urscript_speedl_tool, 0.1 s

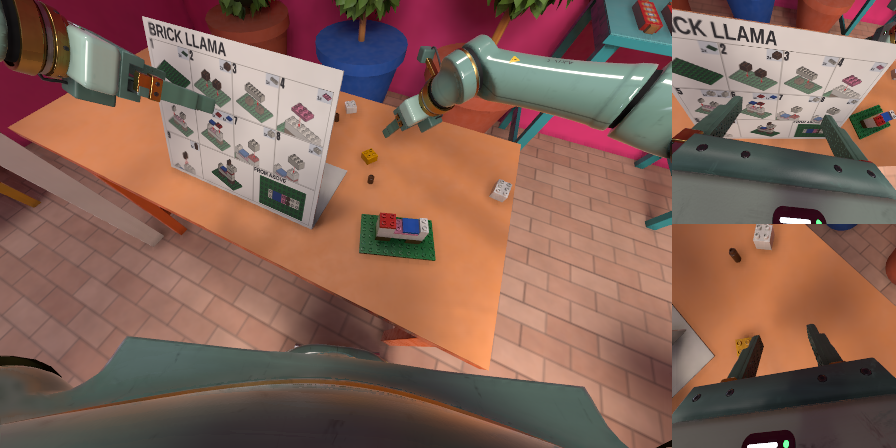R 158 381 481, -27 85 44, 85 -1 53, 62. L -236 201 338, 41 71 57, 81 0 -58, 110. Base. Camera 452, 0 88 47, 100 0 0

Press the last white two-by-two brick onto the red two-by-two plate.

speedl(in_tool([0.014, 0.020, 0.005, 0.00, 0.00, 0.00]), a=5) # right
rq_move(111) # right
speedl(in_tool([0.000, 0.000, 0.000, 0.00, 0.00, 0.00]), a=5) # left
rq_move(0) # left
set_base([0.000, 0.000, 0.00])
